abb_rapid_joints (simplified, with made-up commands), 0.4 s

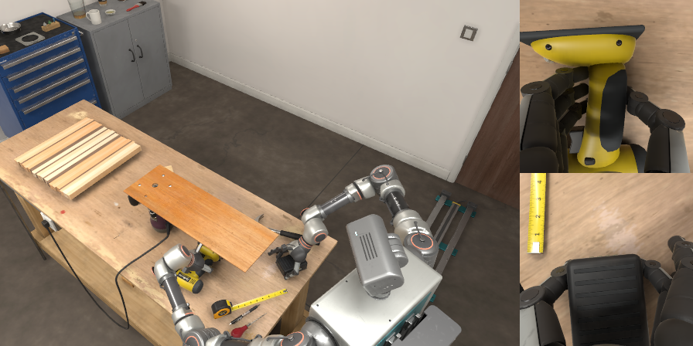R joints 84 41 -114 107 -103 29 -96, 480 -70 20, 19 54 -82, 96 -27 4, 61, tips 0 -43 144, 23 78 145, 0 36 146, -23 89 140. L joints 48 24 -32 59 -112 81 -156, 689 175 36, 13 -52 -85, -98 -22 -2, 36, tips 0 25 144, 23 -27 146, 0 -29 147, -23 -21 147. Torso joints 769. Base. Camera -194 641 1501, 55 -47 -69, -64 -77 2
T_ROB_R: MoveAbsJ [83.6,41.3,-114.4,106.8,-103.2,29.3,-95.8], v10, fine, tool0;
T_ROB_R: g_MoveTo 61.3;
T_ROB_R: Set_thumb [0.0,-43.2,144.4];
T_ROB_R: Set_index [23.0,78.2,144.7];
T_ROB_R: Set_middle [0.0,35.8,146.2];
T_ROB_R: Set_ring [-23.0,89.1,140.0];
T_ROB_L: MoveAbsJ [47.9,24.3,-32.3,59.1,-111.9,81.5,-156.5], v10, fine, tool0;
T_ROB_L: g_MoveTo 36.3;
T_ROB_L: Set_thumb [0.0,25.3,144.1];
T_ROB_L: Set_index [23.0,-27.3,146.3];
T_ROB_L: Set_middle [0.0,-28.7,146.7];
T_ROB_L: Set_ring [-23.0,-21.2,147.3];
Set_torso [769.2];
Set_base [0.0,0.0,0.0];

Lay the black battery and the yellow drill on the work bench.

T_ROB_R: MoveAbsJ [83.4,41.3,-114.4,106.8,-103.2,29.2,-95.9], v10, fine, tool0;
T_ROB_R: g_MoveTo 52.8;
T_ROB_R: Set_thumb [0.0,-44.4,144.4];
T_ROB_R: Set_index [23.0,77.8,144.8];
T_ROB_R: Set_middle [0.0,36.4,146.8];
T_ROB_R: Set_ring [-23.0,89.4,140.3];
T_ROB_L: MoveAbsJ [48.0,24.2,-32.5,58.8,-111.8,81.5,-156.7], v10, fine, tool0;
T_ROB_L: g_MoveTo 36.7;
T_ROB_L: Set_thumb [0.0,26.3,144.1];
T_ROB_L: Set_index [23.0,-28.0,147.0];
T_ROB_L: Set_middle [0.0,-29.7,146.7];
T_ROB_L: Set_ring [-23.0,-22.0,147.0];
Set_base [0.0,0.1,0.0];
